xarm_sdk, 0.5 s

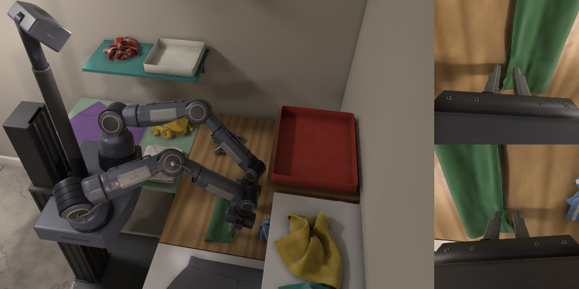R 571 -15 776, -22 1 -97, 97 -6 -22, 22. L 580 127 774, -22 2 -97, -97 6 22, 22. Base. Camera 681 -927 2154, -13 70 -70, 99 16 -2
right.set_servo_cartesian([571.1, -15.3, 775.6, -167.1, 0.1, 86.7])
right.set_gripper_position(169)
left.set_servo_cartesian([580.2, 126.7, 774.3, 167.0, 0.1, -93.4])
left.set_gripper_position(166)
base.move(0.0, 0.0, 0.0)

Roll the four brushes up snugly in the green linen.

right.set_servo_cartesian([567.4, -15.3, 800.1, -175.8, 0.2, 86.7])
right.set_gripper_position(115)
left.set_servo_cartesian([577.0, 127.2, 800.5, 175.8, 0.1, -93.4])
left.set_gripper_position(112)
